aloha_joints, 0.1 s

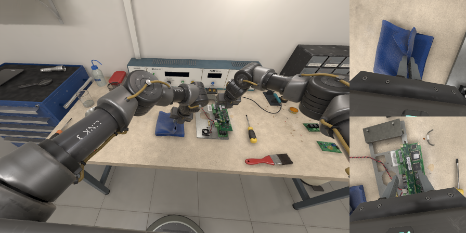R joints 88 22 -104 65 -58 -11 -49, 725 -232 958, 41 1 -91, 3 -100 0, 51. L joints 89 -18 -126 50 -71 -2 -19, 636 31 911, 32 29 -90, 5 -95 -29, 7. Torso joints 807. Camera 129 4 1502, 67 5 -74, 7 -100 0
[1.547, -0.308, -2.205, 0.865, -1.245, -0.033, -0.324, 0.06, 1.543, 0.389, -1.816, 1.135, -1.011, -0.195, -0.860, 0.46, 0.807]

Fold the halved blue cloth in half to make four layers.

[1.480, -0.383, -2.197, 0.709, -1.263, -0.057, -0.386, 0.05, 1.542, 0.387, -1.816, 1.134, -1.011, -0.196, -0.860, 0.46, 0.808]
